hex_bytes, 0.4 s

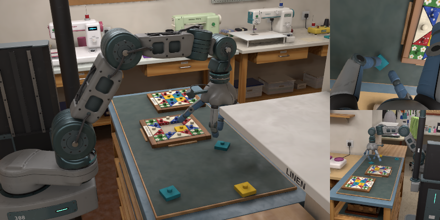R 149 477 966, -1 100 0, 39 0 92, 31, tips 0 -25 157, 124 0 138, 0 25 158, -124 0 138. Base. Camera 547, -1 39 92, 100 4 0

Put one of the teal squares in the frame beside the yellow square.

7687C98238157FE865CF0800800800800800800800800800800800800800800800
